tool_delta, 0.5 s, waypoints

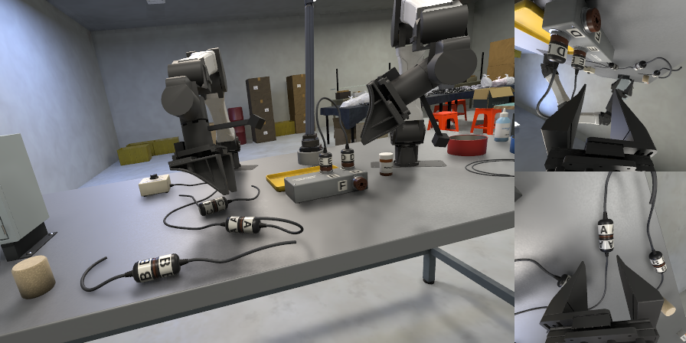R -78 167 527, 9 96 -26, -16 -25 -96, 54. L 223 110 585, -82 50 27, -31 0 -95, 47. Camera 250, -3 26 97, 99 12 0

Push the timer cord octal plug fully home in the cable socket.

R505518524504505515500 L500500500500500500500
